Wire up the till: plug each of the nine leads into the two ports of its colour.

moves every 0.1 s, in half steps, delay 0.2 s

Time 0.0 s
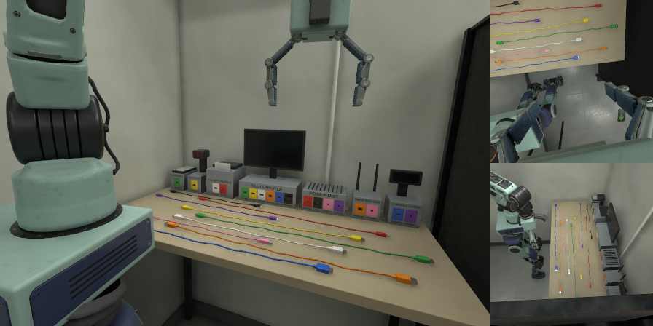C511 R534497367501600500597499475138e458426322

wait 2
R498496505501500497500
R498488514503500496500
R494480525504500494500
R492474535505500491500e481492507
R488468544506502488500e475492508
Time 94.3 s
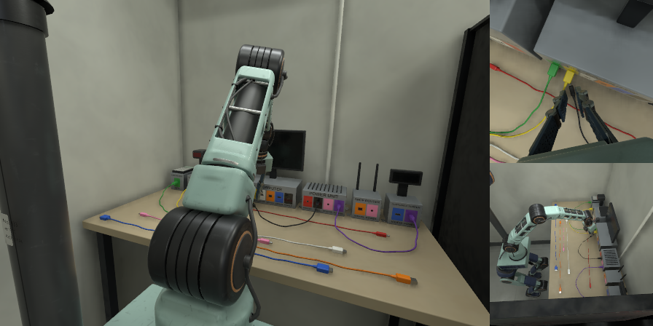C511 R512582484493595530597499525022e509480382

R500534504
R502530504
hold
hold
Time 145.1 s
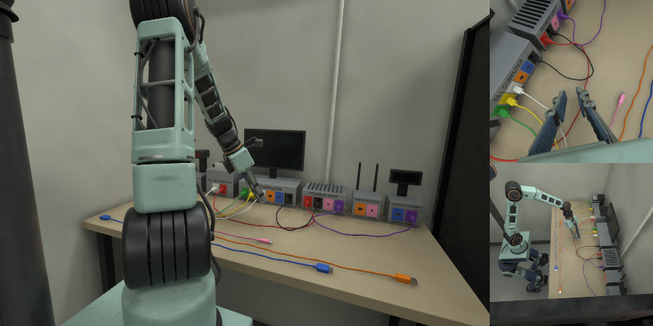C511 R515569445549586513525500403025e469462362

R497514426500550500500
R496520424498548501500
R498524432497538499500
R498526441497530499500
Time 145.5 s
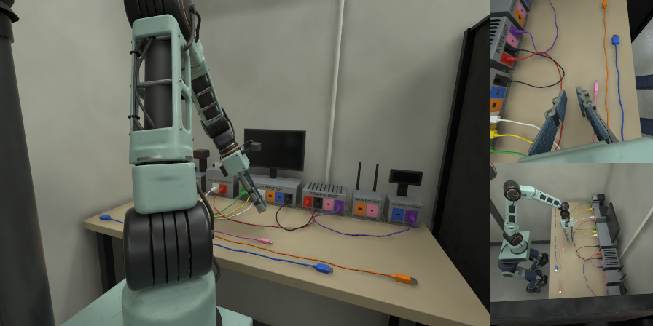C511 R514571429549587494487501401025e468462361

R498518459500520500500
R499512476500512500500
R499506489
hold
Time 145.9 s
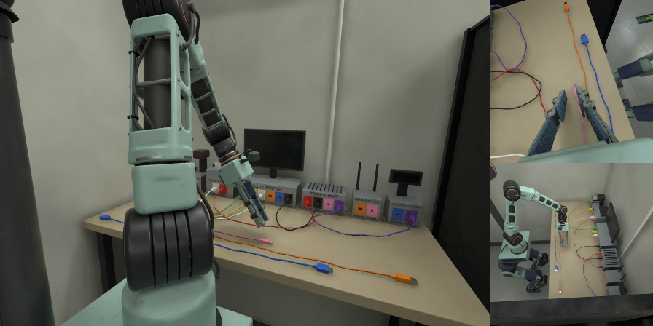C511 R514576417547586482464500407025e467462360

R500500500
hold
R500502500500500500496
R502510499
R502522499
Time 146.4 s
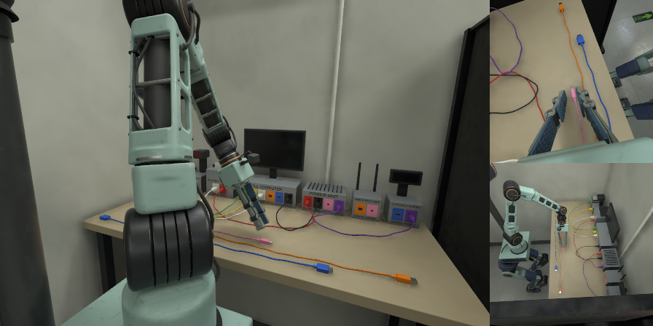C511 R514576415547586481462500407025e467462360

R504532498
R504540498501502502500
R503538496
R504528498500500500500
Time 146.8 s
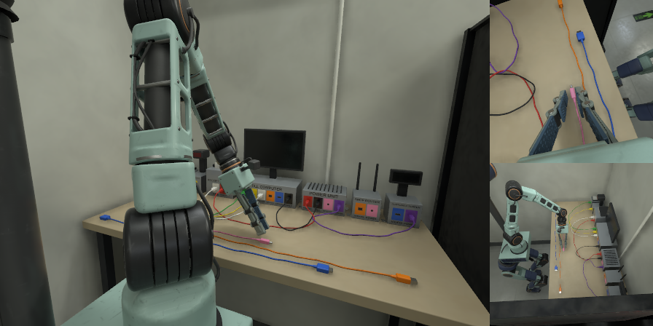C511 R515582415547586481462500408021e466463363

R504518498
R502512499
hold
hold
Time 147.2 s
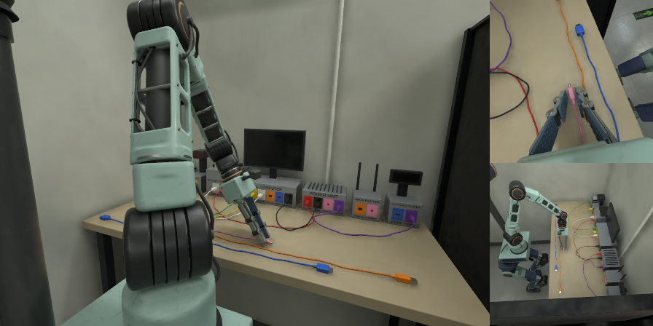C511 R515587415546587481461500408021e465465368

R500502500500500500490
R500502500500500500490
R500502500500500500490
R502500499500500500486
hold
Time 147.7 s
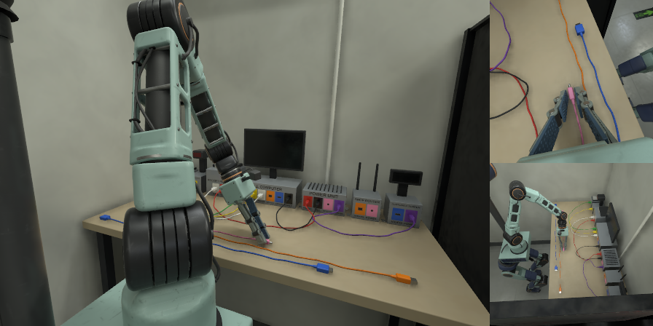C511 R515588415546587481462500408014e465465368

hold
hold
hold
hold
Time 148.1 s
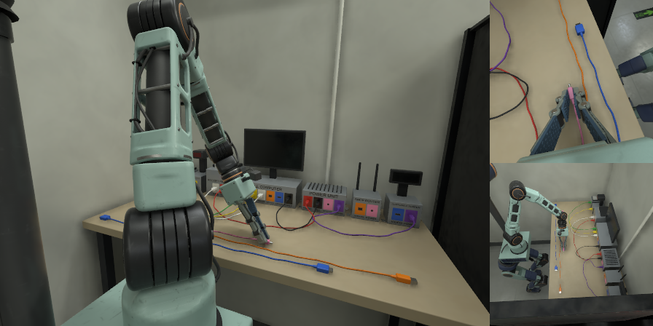C511 R515588414546587481462500408011e465465368

hold
R500486500
R501468502500498500500
R511444504500492500500
R529430508500482500500
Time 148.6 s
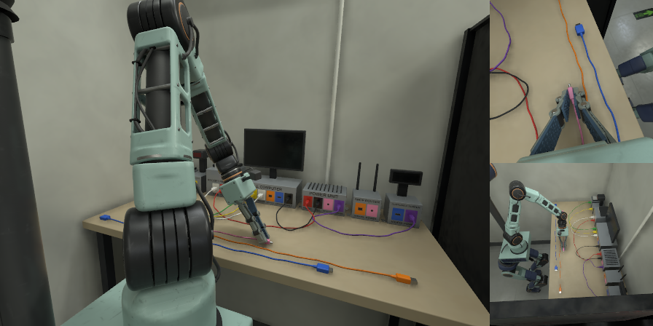C511 R515587414546587481462500408011e465465367

R562442517500470500500
R591466527500462500500
R602484531500456500500
R601488529500452500500
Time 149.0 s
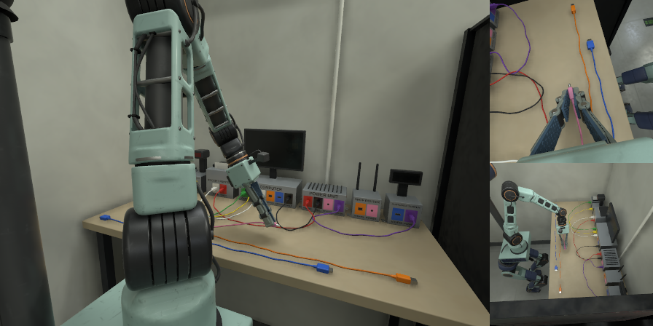C511 R522574416548587488475500403011e470461357

R596490524502450499500
R594492524501450497500
R593496522502448499500
R593500522500448500500
